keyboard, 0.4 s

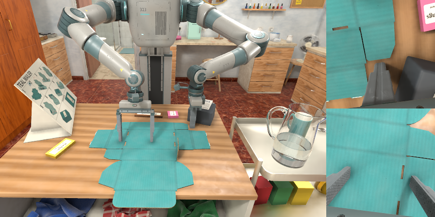R -113 529 714, 0 96 -28, -100 0 1, 124. L 147 535 832, 0 100 0, 1 0 100, 0. Base. Camera 547, 0 47 88, 100 -1 0

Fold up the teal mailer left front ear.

L> a14 r2 s1
